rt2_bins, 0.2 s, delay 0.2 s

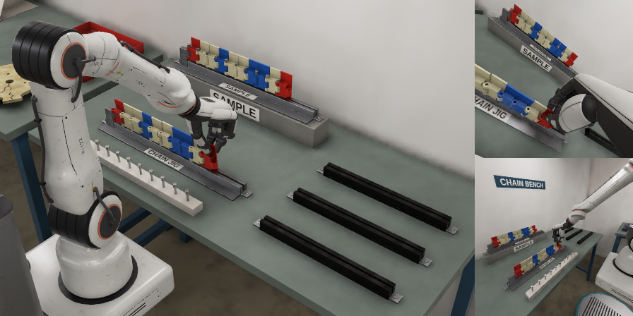R 527 96 105, 6 0 -100, 100 -1 6, 0, tips 21 56 176, 34 77 177, 8 77 178, -14 61 79, -31 59 72. Base. Camera -471 -874 1097, 60 53 -60, 65 -76 -2

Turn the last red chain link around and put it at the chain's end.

0 128 128 128 128 128 128 255 128 128 128 128 128 128 128 128 128 128 128 128 128 128 128 128 128 128
